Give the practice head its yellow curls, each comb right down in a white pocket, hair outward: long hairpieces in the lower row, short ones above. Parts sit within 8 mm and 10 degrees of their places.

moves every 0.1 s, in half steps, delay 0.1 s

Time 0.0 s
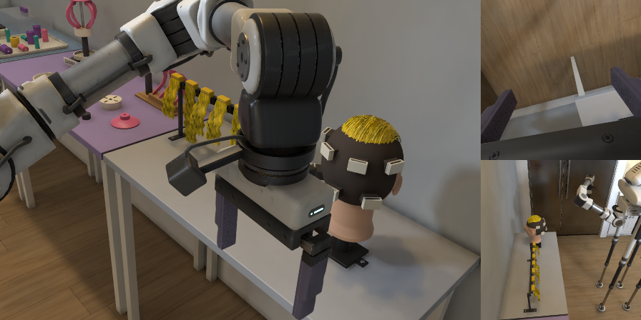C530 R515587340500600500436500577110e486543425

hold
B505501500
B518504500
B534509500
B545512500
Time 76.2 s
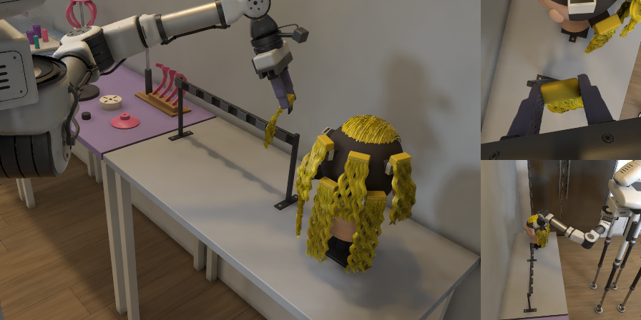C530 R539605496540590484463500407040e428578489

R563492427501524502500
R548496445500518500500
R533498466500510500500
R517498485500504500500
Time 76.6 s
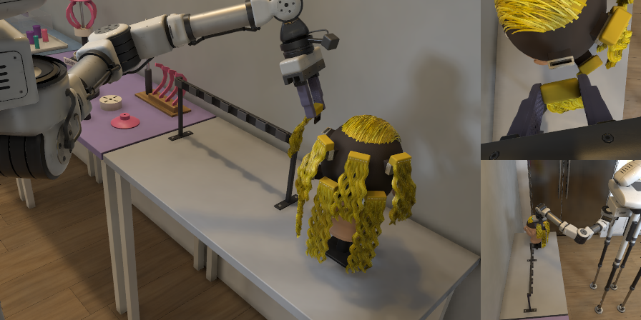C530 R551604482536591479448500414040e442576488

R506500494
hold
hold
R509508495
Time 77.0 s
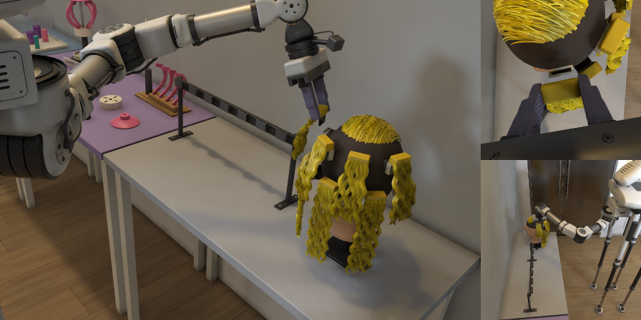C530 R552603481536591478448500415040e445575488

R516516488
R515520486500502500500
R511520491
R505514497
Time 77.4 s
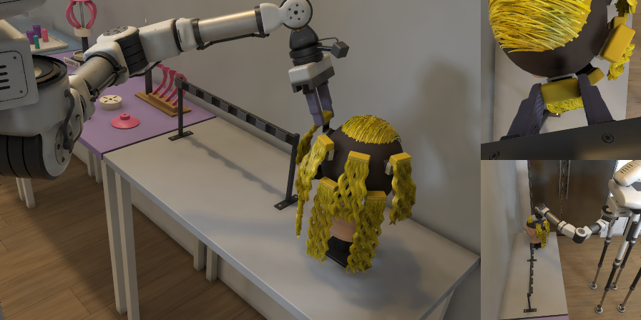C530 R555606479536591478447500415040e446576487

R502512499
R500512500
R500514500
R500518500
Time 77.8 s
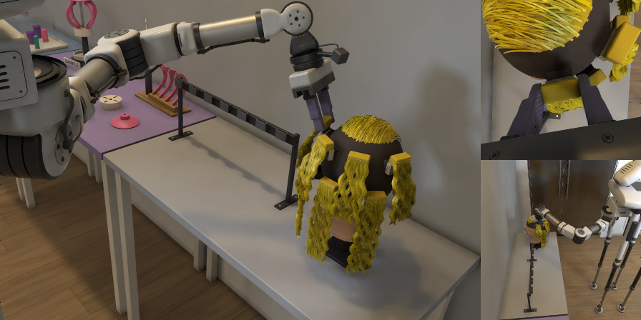C530 R555609479536591478447500415040e447578487

R500522500
R500522500
R500522500
R500524500
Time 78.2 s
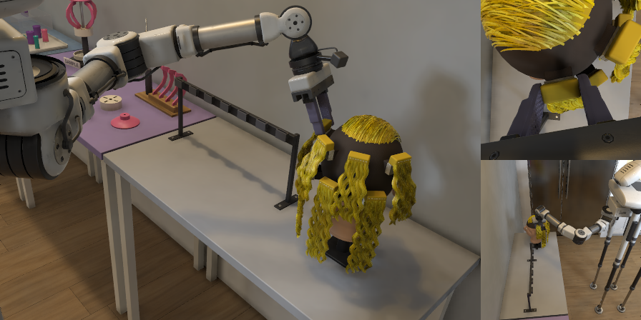C530 R555611479536591478448500415040e446579488

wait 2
R500514500
R500504500
R500502500
hold
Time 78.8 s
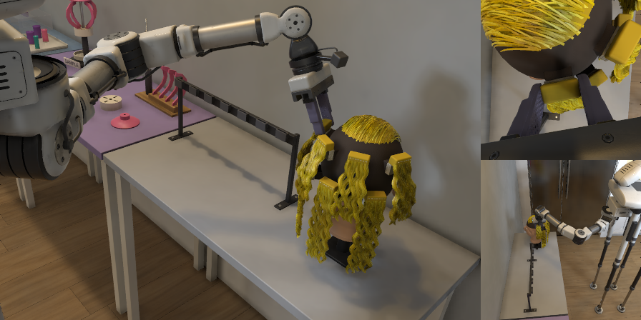C530 R555611479536591478448500415040e446579488

hold
R500502500500502500520
hold
hold
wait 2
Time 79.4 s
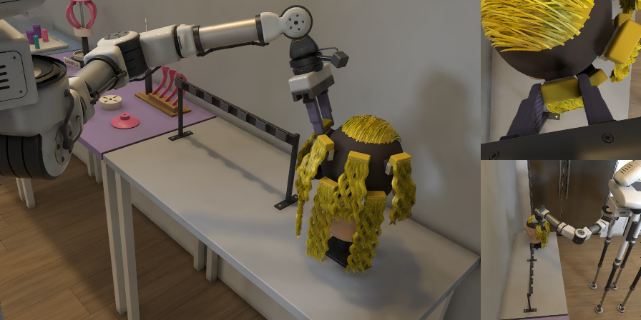C530 R555611479536591478447500415047e446579488

hold
R498494501
R493484504
R485468507
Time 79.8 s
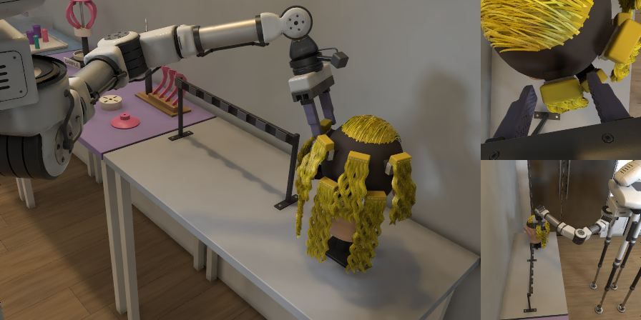C530 R555611479536591478447500415060e446579488

R475452506
R462442499
R448438492
R442444481
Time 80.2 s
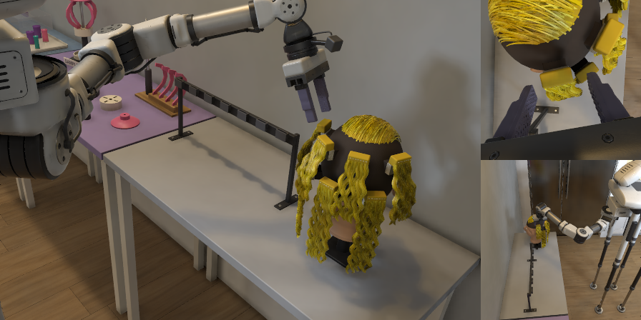C530 R550602479536591478447500415060e443575488

R443456476e457490503
R452470475
R465480481
R478488487
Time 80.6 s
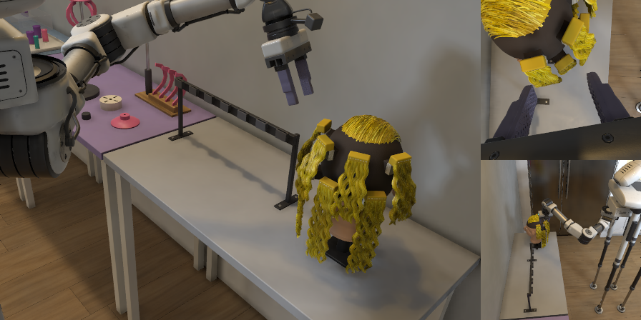C530 R539592475536591478447500415060e433572488

hold
hold
hold
hold
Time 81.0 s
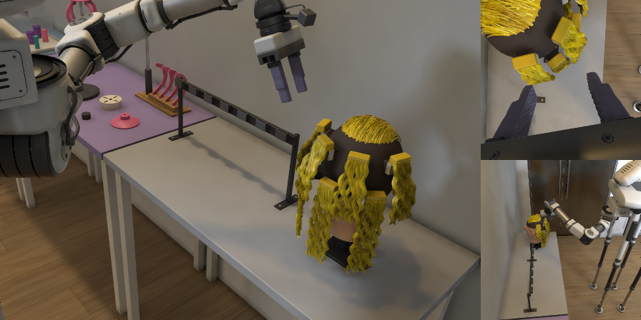C530 R536591473536591478447500415060e431571488

hold
hold
hold
hold
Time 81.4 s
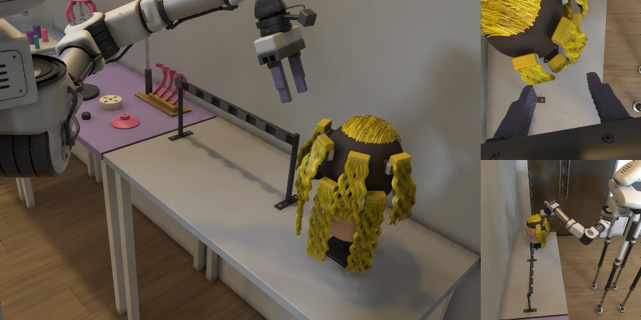C530 R536591473536591478447500415060e431571488

hold
hold
hold
hold
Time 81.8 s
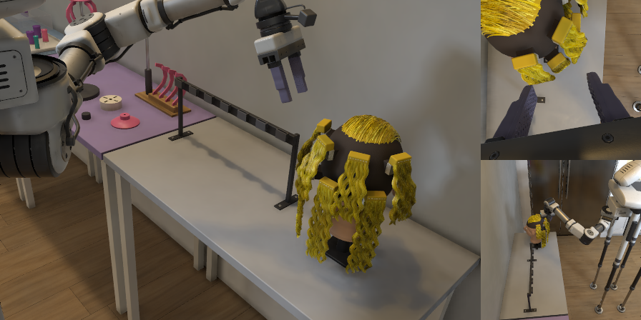C530 R536591473536591478447500415060e431571488

done
